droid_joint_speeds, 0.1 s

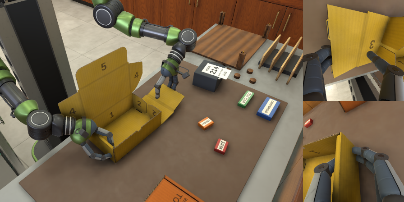R joints -6 -5 77 84 -52 32, 549 -50 49, 71 31 -63, 11 -94 -32, 6, tips 0 -15 144, 12 5 143, -12 11 146. L joints 30 7 78 55 -107 72, 461 292 60, 3 -32 -95, 10 -94 32, 61, tips 0 39 146, 12 -38 146, -12 -39 146. Torso joints 725. Base. Camera 995 -258 733, -54 49 -68, 67 74 0

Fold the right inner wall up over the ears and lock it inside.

[0.00, 0.00, 0.00, 0.00, 0.00, 0.00, 1.00, 0.000, 0.000, 0.000, 0.000, 0.000, 0.000, 0.000, 0.000, 0.000, -0.24, -0.08, 0.01, 0.27, 0.21, 0.08, 0.52, 0.000, 0.000, 0.000, 0.000, 0.000, 0.000, 0.000, -0.004, 0.010, 0.000, 0.000, 0.000, 0.00]
